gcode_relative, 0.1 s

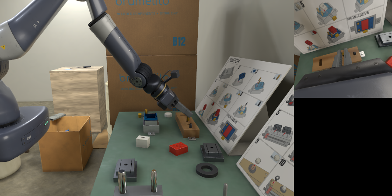R 677 128 76, 77 -1 -64, -2 -100 -1, 9. Base. Camera 495 -627 329, 4 97 -25, 100 -4 -1

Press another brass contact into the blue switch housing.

G91 G1 X-13.7 Y9.2 Z5.5 A-0.3 B0.2 C-0.2 S0.0
